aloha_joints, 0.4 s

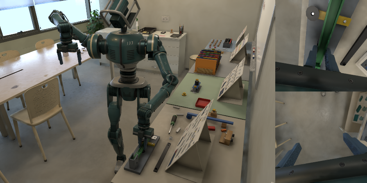R joints -20 138 37 107 -45 84 -142, 390 -253 485, 0 0 -100, 0 100 0, 110. L joints 56 26 -68 57 -121 68 -164, 594 211 62, 18 -5 -98, 24 97 0, 21. Torso joints 494. Base. Camera 1547 382 925, -87 -17 -46, -18 98 -3
[0.983, 0.448, -1.194, 1.003, -2.115, 1.191, -2.867, 0.19, -0.342, 2.409, 0.638, 1.860, -0.788, 1.473, -2.475, 1.00, 0.494, 0.000, 0.000, 0.000]

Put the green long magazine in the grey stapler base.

[0.993, 0.428, -1.194, 0.966, -2.111, 1.187, -2.883, 0.11, -0.341, 2.408, 0.638, 1.861, -0.788, 1.473, -2.475, 1.00, 0.494, 0.000, 0.000, 0.000]
